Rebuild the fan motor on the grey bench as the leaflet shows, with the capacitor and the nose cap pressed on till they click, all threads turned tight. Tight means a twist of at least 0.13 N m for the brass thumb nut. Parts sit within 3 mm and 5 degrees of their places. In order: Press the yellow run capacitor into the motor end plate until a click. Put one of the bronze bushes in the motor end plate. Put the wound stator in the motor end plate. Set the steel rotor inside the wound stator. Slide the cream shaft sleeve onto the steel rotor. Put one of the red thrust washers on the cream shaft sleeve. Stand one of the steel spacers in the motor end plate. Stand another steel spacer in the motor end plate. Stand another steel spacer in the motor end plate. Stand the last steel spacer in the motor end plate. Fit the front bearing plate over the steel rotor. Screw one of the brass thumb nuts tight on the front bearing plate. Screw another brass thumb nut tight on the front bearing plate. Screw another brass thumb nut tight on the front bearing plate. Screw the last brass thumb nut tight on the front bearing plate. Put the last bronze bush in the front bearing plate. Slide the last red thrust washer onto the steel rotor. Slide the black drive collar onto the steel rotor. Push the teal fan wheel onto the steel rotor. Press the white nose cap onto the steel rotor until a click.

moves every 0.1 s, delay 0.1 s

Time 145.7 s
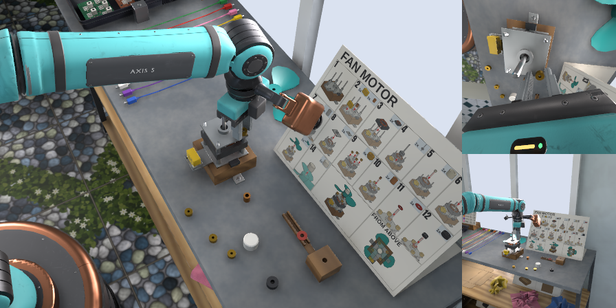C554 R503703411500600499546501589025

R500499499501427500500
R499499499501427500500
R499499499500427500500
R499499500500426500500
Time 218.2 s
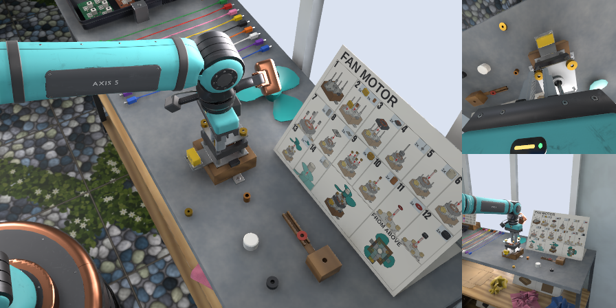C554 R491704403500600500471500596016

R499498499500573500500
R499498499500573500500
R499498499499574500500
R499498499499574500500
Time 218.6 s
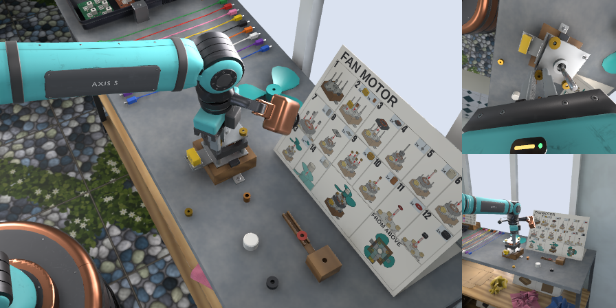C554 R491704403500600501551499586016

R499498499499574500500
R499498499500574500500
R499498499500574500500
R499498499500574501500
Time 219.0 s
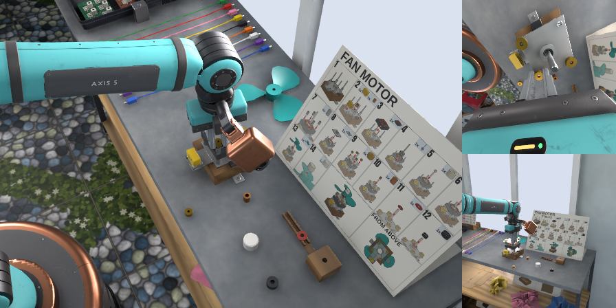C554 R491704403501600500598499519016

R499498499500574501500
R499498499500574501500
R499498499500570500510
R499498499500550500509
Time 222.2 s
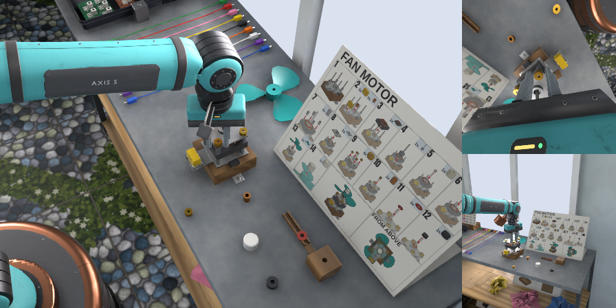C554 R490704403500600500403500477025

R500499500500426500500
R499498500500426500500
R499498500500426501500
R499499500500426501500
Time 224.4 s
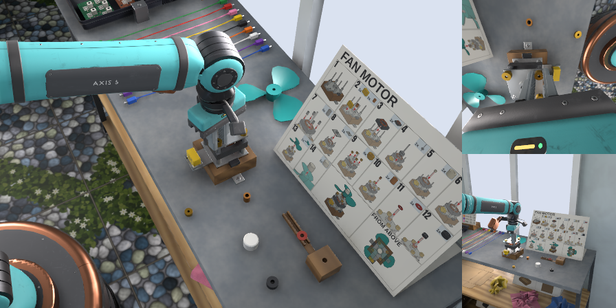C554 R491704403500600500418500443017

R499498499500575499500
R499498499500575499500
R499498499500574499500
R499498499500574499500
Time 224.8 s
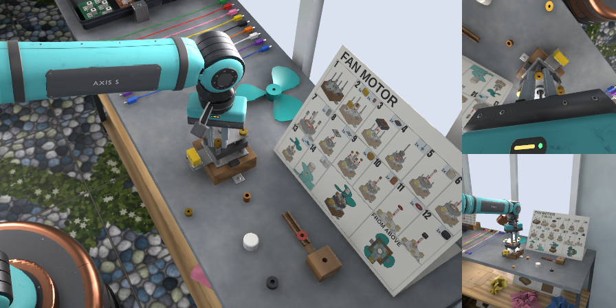C554 R491704403500600500403500523017

R499498499500574499500
R499498499500574499500
R499498499500574499500
R499498499500574499500
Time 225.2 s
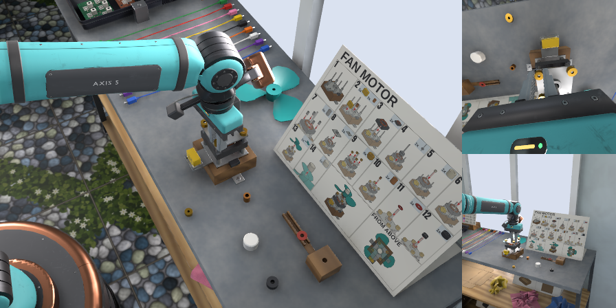C554 R491704403500600500460500592017

R499498499500575500500
R499498499500575500500
R499498499500574500500
R499498499499574500500
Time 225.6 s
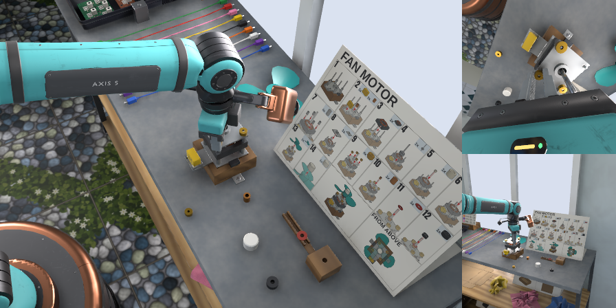C554 R491704403500600501542499591017

R499498499499574500500
R499498499500574500500
R499498499500574500500
R499498499500573500500
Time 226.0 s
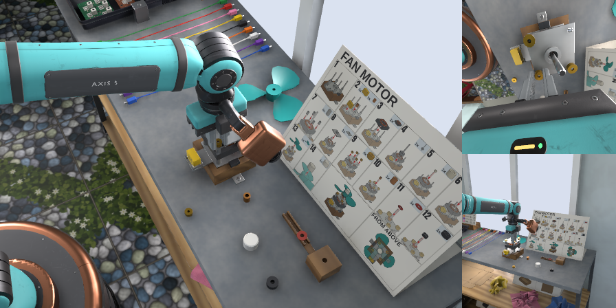C554 R491704403500600500592499539017

R499498499500574501500
R499498499500574501500
R499498499500574501500
R499498499500570501510
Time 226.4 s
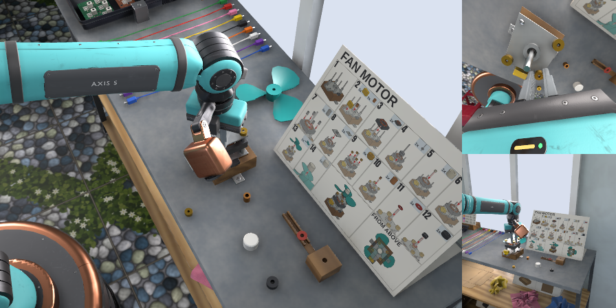C554 R491704403501600500591499458017

R499498499500550501508
R499498500500528500500
hold
R499499500500498500500
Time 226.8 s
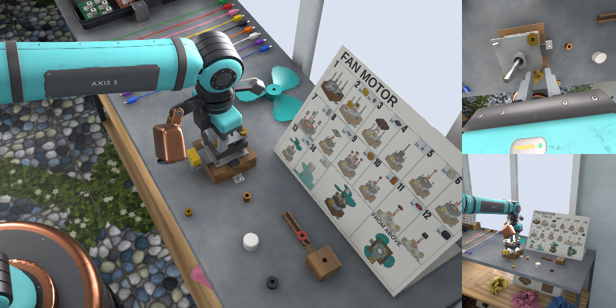C554 R491703403500600500556500417025

R499499499500477500500
R499499499500454501500
R499499499500436500500
R499499500500428500500
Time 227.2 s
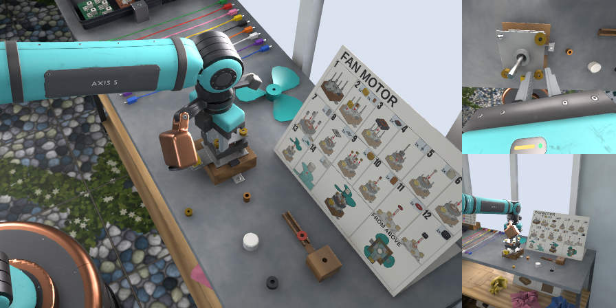C554 R490704403500600500583500444025

R499499500500426500500
R499498500500426500500
R500499500500426500500
R499498499500426499500
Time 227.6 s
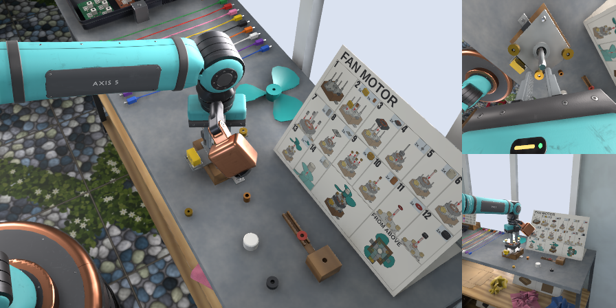C554 R490704403499600500599501513025

R499499499500426499500
R499498499500426499500
R499499500500426500500
R500499500500426500500
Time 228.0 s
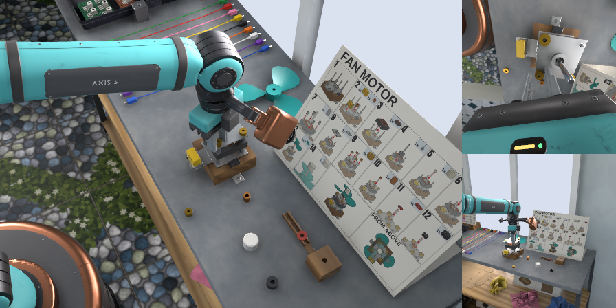C554 R490703403500600499556500583025

R499499500501426500500
R499499499501426500500
R499499499501427500500
R499499499500427500500
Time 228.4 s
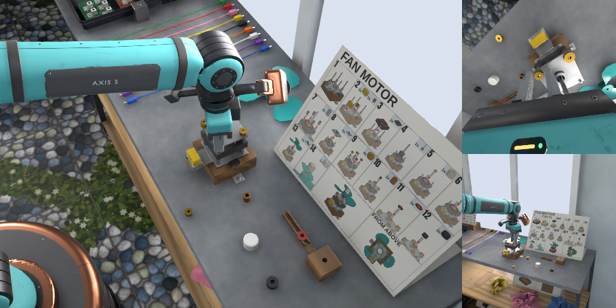C554 R490703403500600500466500594025

R499499499500427500500
R499499499500426500500
R499499500500426500500
R500499500500426501500
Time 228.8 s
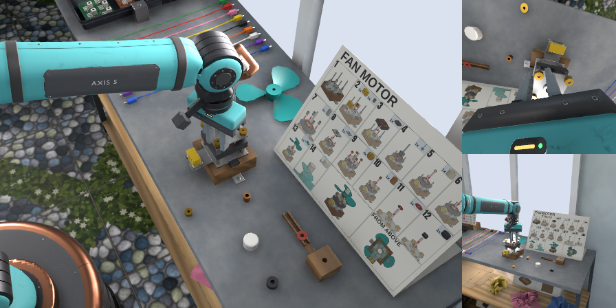C554 R490704403501600500412501548025

R500499500500426501500
R500499499500426501500
R499498499500426500500
R499498499500426500500
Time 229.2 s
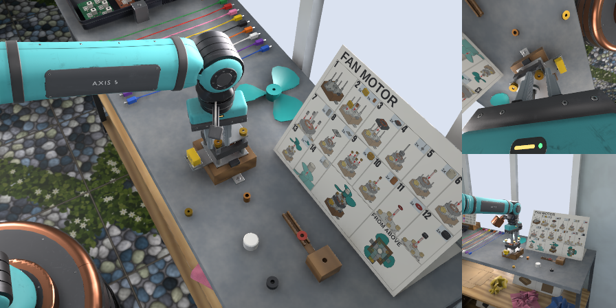C554 R491704403500600500406500467025

R499498500500427500500
R499499500500427501500
R499499500499427501500
R499499500499430500500
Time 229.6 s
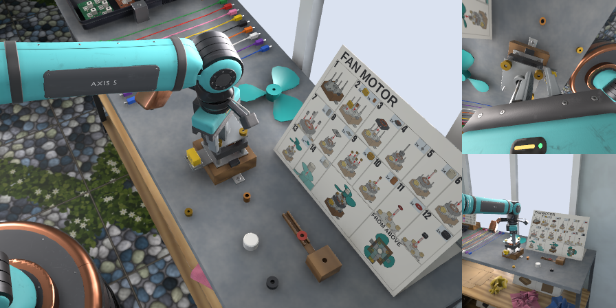C554 R490703403500600500461501408025

R499499500499449500500
R499499499500472500500
R499499499500490500500
R500499499500498500475
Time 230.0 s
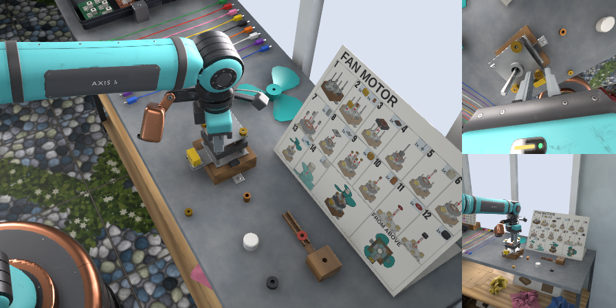C554 R490703403500600500515500401025

hold
hold
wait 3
R499499499500524500500
R499499499500547500500
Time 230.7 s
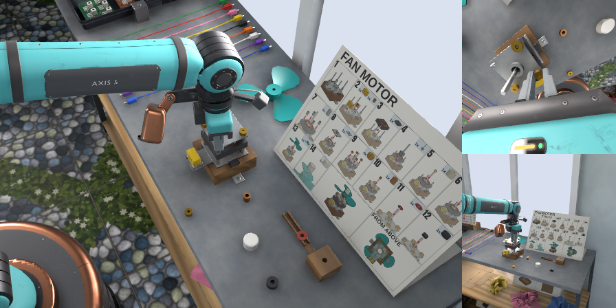C554 R490703403500600500515500401017

R499499499500566500500
R499499499500572500500
R500499499500574500500
R499499499500574500500
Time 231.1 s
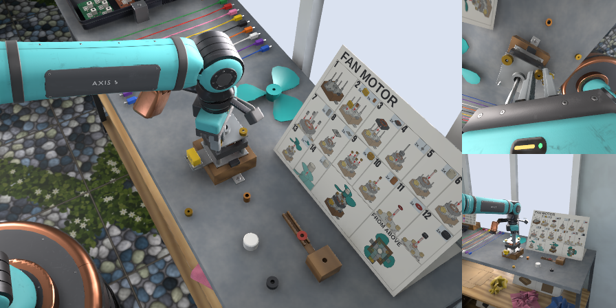C554 R490703403500600500458500409017

R499499499500574500500
R499499499500574500500
R499499499500575500500
R499499499500575499500
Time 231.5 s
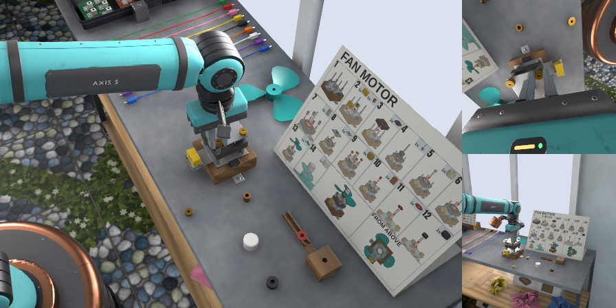C554 R490703404500600500405500470017

R499499499500574499500
R499499499500574499500
R499499499500574500500
R499499499500575500500
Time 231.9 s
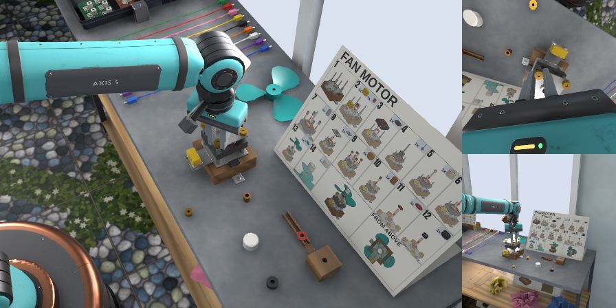C554 R491704404500600500414500550017

R499499499500574500500
R499499499500574500500
R499499499499574500500
R499498499499574500500
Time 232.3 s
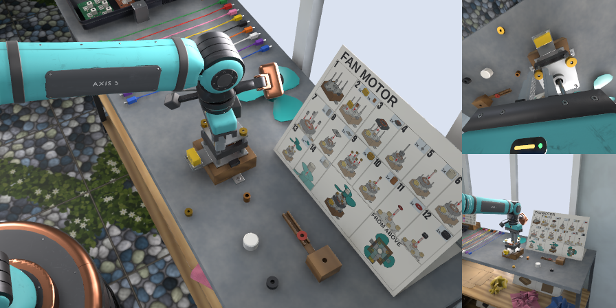C554 R491704403500600501490499599017

R499498499499574500500
R499498499499574500500
R499498499499574500500
R499498499499574500500
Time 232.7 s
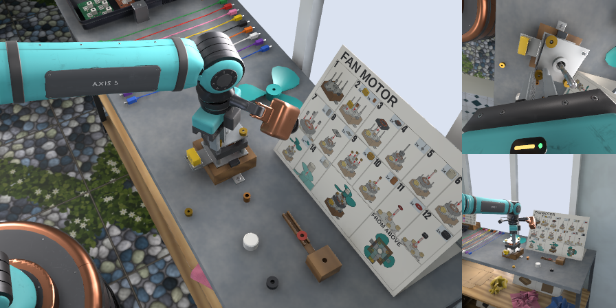C554 R491704403500600501559500581016

R499499499500574500500
R499499499500571500500
R499499499500551500500
R499499500499529501500
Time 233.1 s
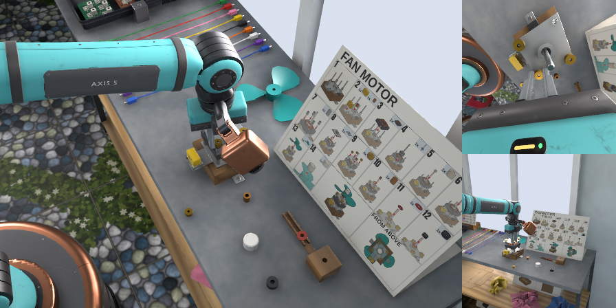C554 R491703403501600501599499512016

R499499500
hold
hold
hold
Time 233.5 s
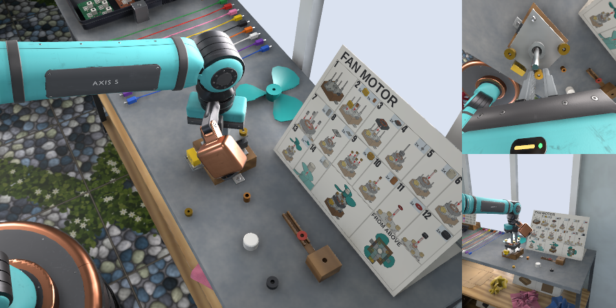C554 R491703403500600499599500487017

R499499500501514500500
R499499500501525500500
R499499500500526499500
R499499499500516500500
hold
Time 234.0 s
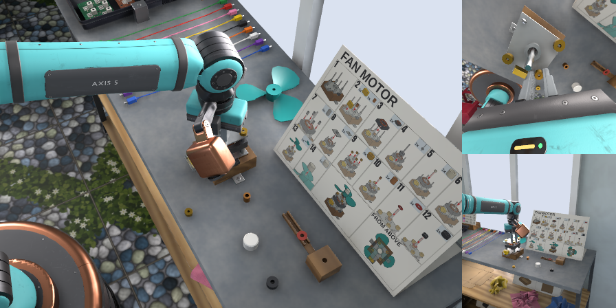C554 R491703403500600500595500467017

hold
hold
R499499500500514500500
R499499500500525500500
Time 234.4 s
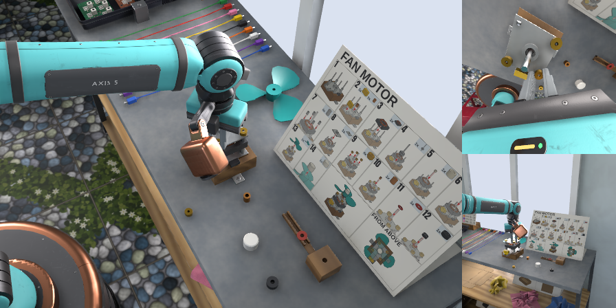C554 R491703403500600500593500463017

R499499500500526500500
hold
hold
hold
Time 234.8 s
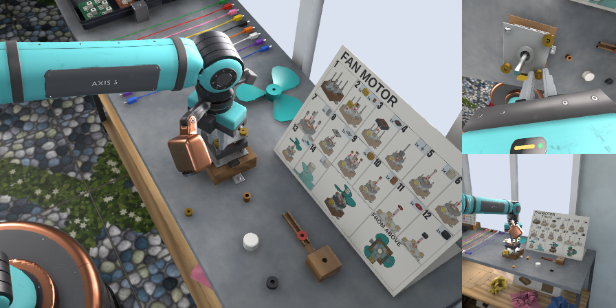C554 R491703403500600500581500442016

hold
R499499499500501500510
R499499499500501500509
hold
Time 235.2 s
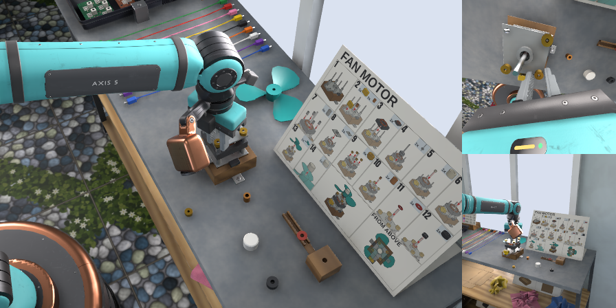C554 R490704403500600500581500441026

R499499500500500500500
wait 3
R499496499
R499492499500498500500
R498484497500494500500
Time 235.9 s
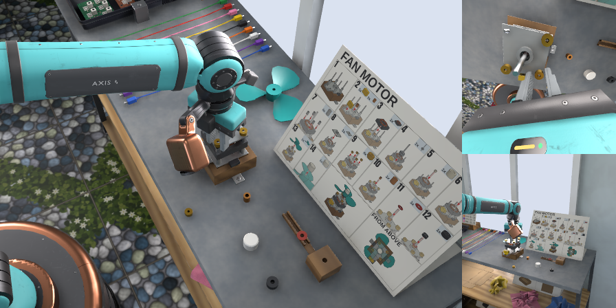C554 R490704403500600500581500441025

R496478494500488500500
R493478489500477500500
R490484485500466500507
R487495481500455500500
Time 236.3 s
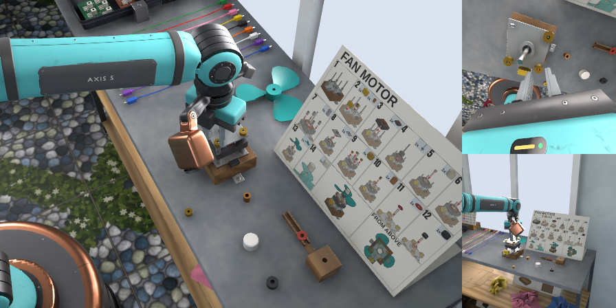C554 R490698402500600500587500450025

R486505478500449500500
R485517476500445499500
R485524475500444499500
R484531476500444499500
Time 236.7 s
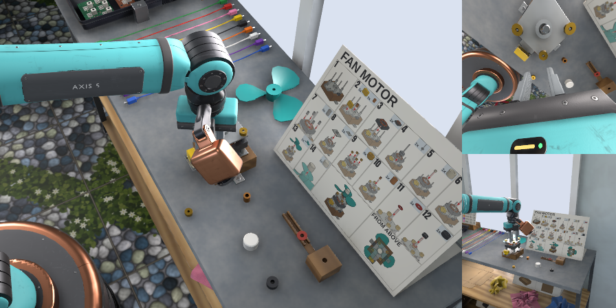C554 R486698396500600500600500502032

R484534476500444500500
R485536476500444500500
R484535476500443500500
R485535476500444499500
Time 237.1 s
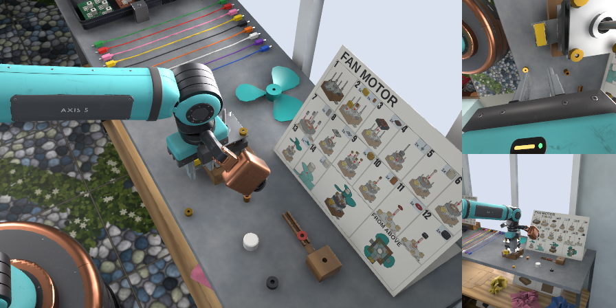C554 R481709388500600500579500561032

R485534476500445499500
R486531479500451499500
R488526482500458500500
R492518488500471500500
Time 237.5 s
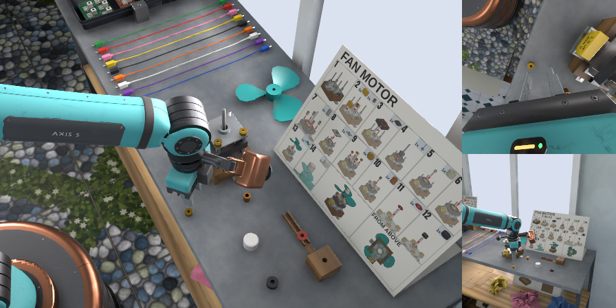C554 R476721380500600500529500596032

R495510492500483500500
hold
hold
R499499499500499500500
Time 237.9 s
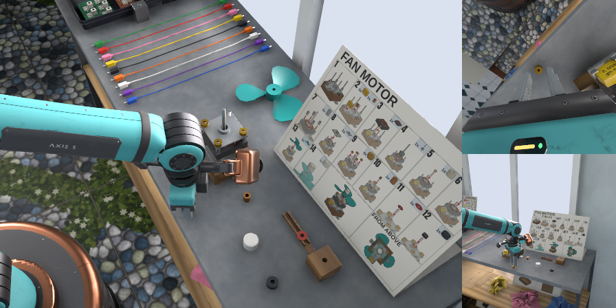C554 R474726377500600500503500600032

R499499500
hold
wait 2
R499501500
R499504500
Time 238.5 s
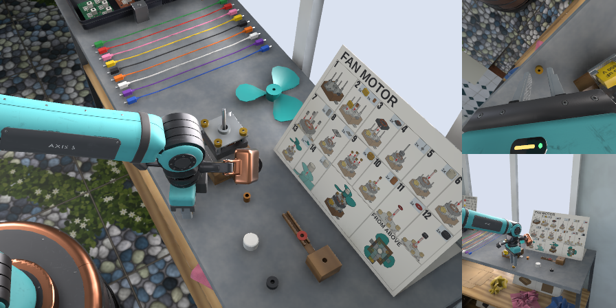C554 R474726377500600500502500600032

R499510500
R499515500
R499515500
R499511500
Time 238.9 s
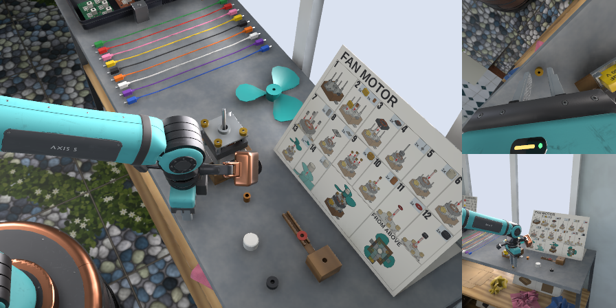C554 R474729377500600500502500600032

hold
hold
hold
R500499500500500500468
